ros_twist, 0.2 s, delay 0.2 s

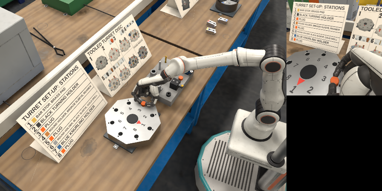R 676 216 71, 0 52 -85, 100 -5 -3, 10, tips 25 43 154, 26 85 157, 9 64 89, -14 61 80, -31 59 72. Base. Camera 329 1000 1223, 25 -57 -78, -92 -40 -1

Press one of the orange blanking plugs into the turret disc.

twist: {linear: {x: 0.001, y: 0.000, z: -0.023}, angular: {x: 0.00, y: 0.00, z: 0.00}}
gripper: {position: 0.000}
thumb: {thumb_x: 0.000, thumb_y: 0.000, thumb_z: 0.000}
index: {index_x: 0.000, index_y: 0.000, index_z: 0.000}
middle: {middle_x: 0.000, middle_y: 0.000, middle_z: 0.000}
ring: {ring_x: 0.000, ring_y: 0.000, ring_z: 0.000}
little: {little_x: 0.000, little_y: 0.000, little_z: 0.000}
cmd_vel: {linear: {x: 0.000, y: 0.000}, angular: {z: 0.00}}
